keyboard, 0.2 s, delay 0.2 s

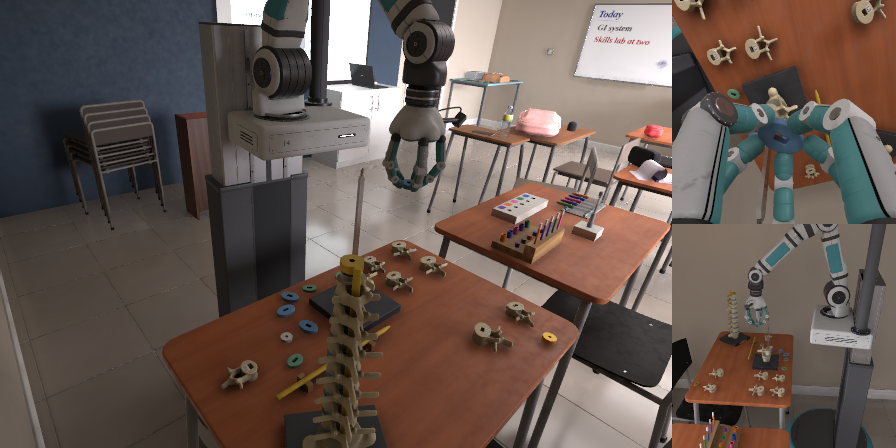R 165 267 755, 1 100 0, -51 0 -86, 35, tips 0 -26 146, 18 -6 143, 15 20 145, -15 19 145, -25 -8 145. Base. Camera 574, 2 44 90, 100 -5 0

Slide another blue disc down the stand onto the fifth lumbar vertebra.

> a38 r19 s6 e14 x15
